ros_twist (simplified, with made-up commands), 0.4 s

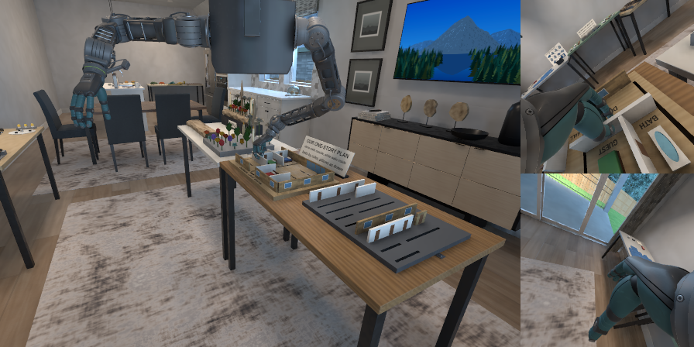R 391 -471 1207, 0 0 -100, 100 -1 0, 96, tips 15 -12 123, 21 106 124, 4 106 125, -13 107 122. L -246 39 884, 3 -2 -100, -44 90 -3, 3, tips 15 -36 124, 24 -54 125, 6 -54 125, -10 -43 56. Base. Camera 1227 17 1366, -93 2 -37, 1 100 2

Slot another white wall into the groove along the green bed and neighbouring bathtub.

right_twist: {linear: {x: 0.000, y: 0.000, z: 0.000}, angular: {x: 0.00, y: 0.00, z: 0.00}}
right_gripper: {position: 0.096}
right_thumb: {thumb_x: 0.000, thumb_y: 0.000, thumb_z: 0.000}
right_index: {index_x: 0.000, index_y: 0.000, index_z: 0.000}
right_middle: {middle_x: 0.000, middle_y: 0.000, middle_z: 0.000}
right_ring: {ring_x: 0.000, ring_y: 0.000, ring_z: 0.000}
left_twist: {linear: {x: 0.000, y: 0.000, z: 0.000}, angular: {x: 0.00, y: 0.00, z: 0.00}}
left_gripper: {position: 0.014}
left_thumb: {thumb_x: -0.002, thumb_y: 0.051, thumb_z: 0.011}
left_index: {index_x: 0.005, index_y: -0.037, index_z: 0.006}
left_middle: {middle_x: 0.001, middle_y: -0.039, middle_z: 0.008}
left_ring: {ring_x: 0.000, ring_y: 0.000, ring_z: 0.003}
cmd_vel: {linear: {x: 0.000, y: 0.000}, angular: {z: 0.000}}
